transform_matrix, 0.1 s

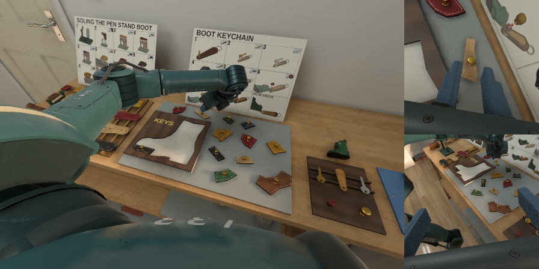R 300 -248 373, 20 91 -36, 98 -20 3, 110. L 568 318 70, 19 54 -82, 94 -34 -1, 25. Base. Head 32 47. Camera 97 42 504, 58 36 -73, 53 -85 0
right matrix: 0.047 0.979 0.199 0.300 0.359 -0.202 0.911 -0.248 0.932 0.029 -0.360 0.373; gripper: 0.110
left matrix: 0.280 0.941 0.188 0.568 0.771 -0.337 0.541 0.318 0.573 -0.006 -0.820 0.070; gripper: 0.025
base: 0.000 0.000 0.000
head: 0.561 0.823

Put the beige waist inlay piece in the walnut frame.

right matrix: 0.047 0.979 0.199 0.300 0.358 -0.202 0.911 -0.248 0.932 0.029 -0.360 0.372
left matrix: 0.279 0.941 0.189 0.569 0.771 -0.337 0.541 0.321 0.573 -0.005 -0.820 0.065
